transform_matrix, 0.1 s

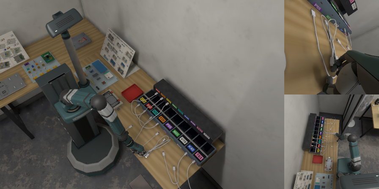R 582 195 -1, 18 -19 -97, 77 63 1, 7, tips 18 31 106, 18 63 107, 7 44 75. Base. Camera 1123 -143 1703, -46 34 -82, 63 78 -3
matrix: -0.607 0.775 0.175 0.582 0.751 0.632 -0.193 0.195 -0.260 0.014 -0.965 -0.001; gripper: 0.007; thumb: 0.018 0.031 0.106; index: 0.018 0.063 0.107; middle: 0.007 0.044 0.075
base: 0.000 0.000 0.000

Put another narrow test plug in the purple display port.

matrix: -0.613 0.773 0.166 0.581 0.746 0.635 -0.200 0.193 -0.260 0.002 -0.966 -0.004; gripper: 0.002; thumb: 0.018 0.035 0.106; index: 0.019 0.060 0.107
